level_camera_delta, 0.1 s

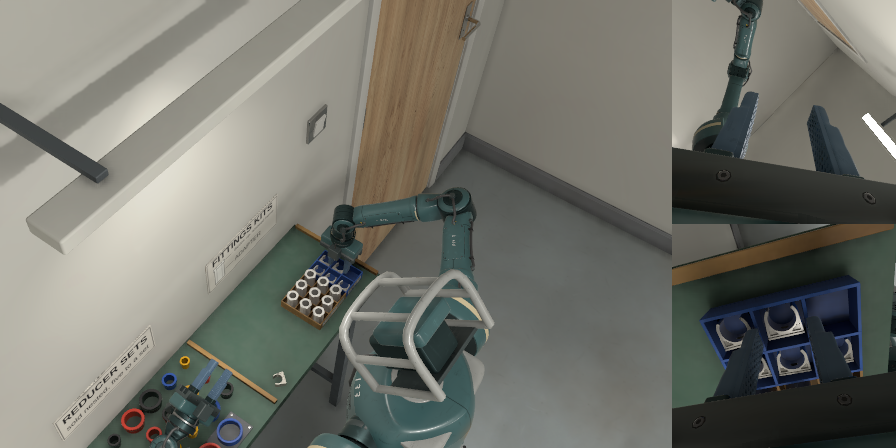R 143 1723 1208, 1 100 0, 83 -1 -56, 40. L -148 1565 785, 53 -34 78, -56 -83 2, 45. Base. Camera 1764, 6 78 62, 100 -8 0

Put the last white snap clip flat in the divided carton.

R500483500500500500500 L500500500 B500500500
